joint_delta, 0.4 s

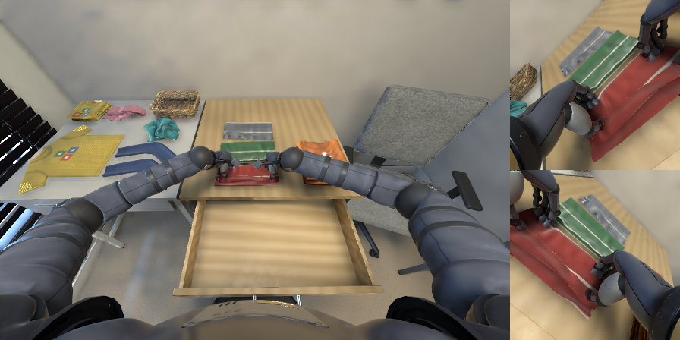R joints 56 31 -79 95 32 -60 59, 570 -61 817, -1 7 -100, 97 23 0, 31, tips 14 24 124, 21 70 125, 4 70 125, -13 71 122, -28 72 109. L joints 49 36 -67 96 32 -61 51, 578 114 817, 0 -7 -100, -98 19 -1, 31, tips 15 -24 124, 21 -69 125, 4 -69 125, -12 -70 121, -28 -73 109. Torso joints 702. Base. Head 0 52. Camera 123 0 1406, 62 0 -79, 0 -100 0

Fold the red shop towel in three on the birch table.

R496502499503496501503533t502479500i500517501m501521500r500516500l501514500 L496501499502498500502533t501520500i499480500m500478500r500483501l501486501 B500500500 E499500
